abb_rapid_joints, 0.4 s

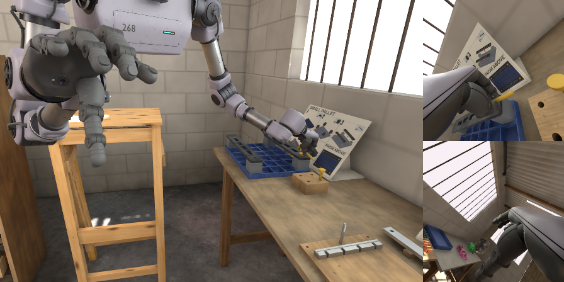R joints -15 10 136 0 -29 0, 485 -289 425, 83 -5 -56, 56 16 81, 96, tips 15 -12 123, 26 105 124, 5 106 125, -16 106 122, -40 102 103. L joints -15 30 88 -25 -78 84, 301 606 123, -18 30 -93, -27 -93 -25, 5, tips 15 -38 124, 21 -57 125, 5 -58 125, -12 -41 58, -27 -38 53. Torso joints 643. Base. Camera 722 -386 482, -68 67 -31, 69 72 3
T_ROB_R: MoveAbsJ [-14.6,10.0,135.9,0.2,-28.7,0.0], vmax, fine, tool0;
T_ROB_R: g_MoveTo 96.0;
T_ROB_R: Set_thumb [15.0,-12.0,123.1];
T_ROB_R: Set_index [25.9,105.5,124.4];
T_ROB_R: Set_middle [5.0,106.3,125.3];
T_ROB_R: Set_ring [-16.1,106.2,121.7];
T_ROB_R: Set_little [-39.7,102.1,103.2];
T_ROB_L: MoveAbsJ [-14.9,29.9,87.5,-24.8,-78.1,84.0], vmax, fine, tool0;
T_ROB_L: g_MoveTo 4.7;
T_ROB_L: Set_thumb [14.7,-37.6,124.0];
T_ROB_L: Set_index [21.3,-56.9,125.4];
T_ROB_L: Set_middle [5.0,-57.5,124.7];
T_ROB_L: Set_ring [-11.6,-41.4,57.5];
T_ROB_L: Set_little [-27.3,-38.5,53.5];
Set_torso [643.4];
Set_base [0.0,0.0,0.0];

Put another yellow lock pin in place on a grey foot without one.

T_ROB_R: MoveAbsJ [-14.6,9.9,135.9,0.2,-28.6,-0.1], vmax, fine, tool0;
T_ROB_R: Set_thumb [15.0,-11.9,123.1];
T_ROB_R: Set_index [25.9,105.4,124.4];
T_ROB_R: Set_middle [5.0,106.2,125.3];
T_ROB_R: Set_ring [-16.1,106.2,121.8];
T_ROB_R: Set_little [-39.7,102.0,103.2];
T_ROB_L: MoveAbsJ [-30.4,24.3,97.7,-47.9,-71.9,66.3], vmax, fine, tool0;
T_ROB_L: g_MoveTo 0.0;
T_ROB_L: Set_thumb [16.8,-53.9,117.8];
T_ROB_L: Set_index [20.3,-47.3,121.7];
T_ROB_L: Set_middle [5.0,-50.7,121.8];
T_ROB_L: Set_ring [-11.6,-42.4,55.5];
T_ROB_L: Set_little [-27.3,-39.5,51.5];
Set_base [0.0,0.1,0.0];
